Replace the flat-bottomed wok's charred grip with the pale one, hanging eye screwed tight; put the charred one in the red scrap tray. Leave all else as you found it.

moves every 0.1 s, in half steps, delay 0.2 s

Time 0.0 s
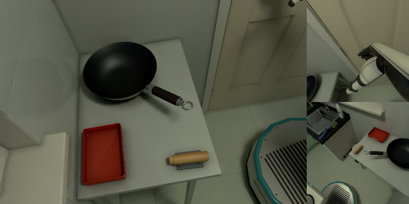C557 R611634445421561501509510599136t521485675i530648677m506649678r482650673l460647646e690558319

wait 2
Ri501500500m501500500r500485502l500497502
Ri503500500m502500500r501441491l502469509
Ri503500500m503500500r502417458l509424494
Rr503431425l510414454
Rr502469435l506446436
Rl501487452
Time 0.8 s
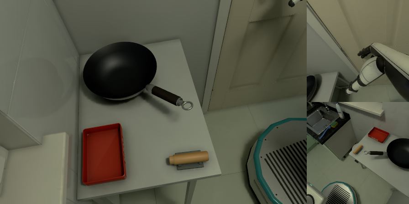C557 R611635445421561501509510599136t521485675i533648677m508649678r484572646l466587649e690558319

Rr501500492l499502479
Ri501498501r501500497l501502491
R493506494493502505500t500506501i501491501m500494500
R485516484483504513500t500511502i500486501m500488500l501500498
R460516473470514528500t500512501i500488500m500488500
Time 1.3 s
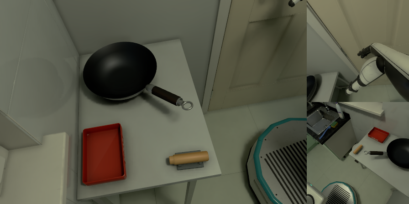C557 R611635445421561501509510599136t521484675i534647677m509649678r486557595l469555585e690558319

R422504463458530546500t500512500i500490499m500488500
R406498454451540551500t500510500i500489500m500488500
R412498448449540547500t500511500i500488500m500488500
R419504439466524530500t500512500i500487500m500488500
R419514428496502500500t500510500i500488500m500488500
